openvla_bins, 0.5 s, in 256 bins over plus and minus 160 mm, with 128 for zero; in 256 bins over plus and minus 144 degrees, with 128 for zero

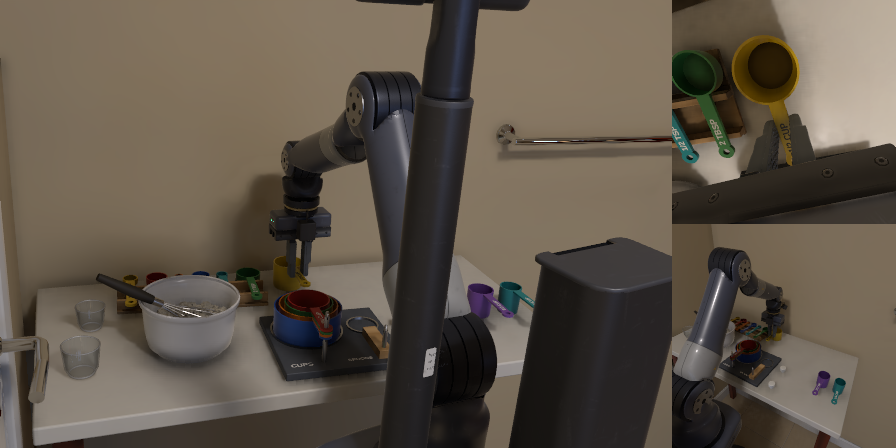R -75 90 1450, -7 94 34, 93 -7 37, 15. Base. Camera 1491, 7 -94 -35

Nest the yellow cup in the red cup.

134 109 100 128 128 128 19 128 128 128
